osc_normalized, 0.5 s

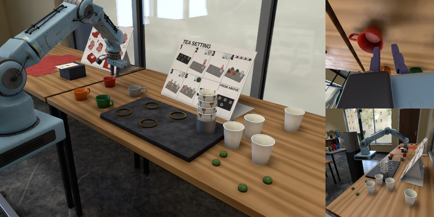R 699 139 55, -1 13 -99, 3 -99 -13, 24. Base. Camera -364 -899 505, 76 51 -41, 56 -83 -1

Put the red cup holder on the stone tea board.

[-0.001, 0.007, -0.211, 0.000, 0.000, 0.000, 0.99, 0.000, 0.000, 0.000]
